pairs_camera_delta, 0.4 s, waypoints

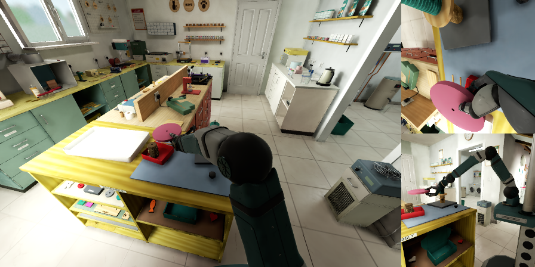R -161 17 815, -59 -48 65, 13 74 66, 7, tips 16 36 124, 22 58 125, 4 58 125. Base. Head 0 36. Camera 1537, 0 -81 -59

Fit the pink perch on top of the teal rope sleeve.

position x=+125 y=-66 z=-35 rotation rx=+0.5 ry=+7.7 rz=+7.4 grip=-7 thumb thumb_x=+5 thumb_y=+38 thumb_z=-21 index index_x=-3 index_y=-25 index_z=-12 middle middle_x=+1 middle_y=-14 middle_z=-7 | base forward=+0 left=+0 turn_left=+0.0
